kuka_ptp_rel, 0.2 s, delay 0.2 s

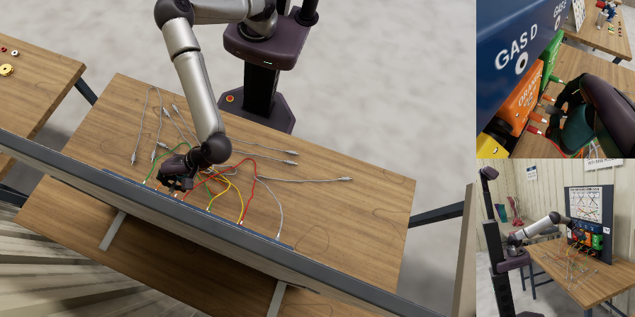R joints 22 65 63 75 81 -85 -35, 706 -9 195, 39 1 -92, 4 -100 0, 2, tips 18 34 106, 18 57 108, 6 45 63, -10 42 56, -22 42 51. Torso joints 700. Base. Camera 837 254 998, -34 -14 -93, -39 92 0

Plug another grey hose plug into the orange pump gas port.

PTP_REL {A1 -0.60, A2 0.35, A3 -0.16, A4 -1.55, A5 0.13, A6 -0.15, A7 -0.99}
GRIP(0.0)
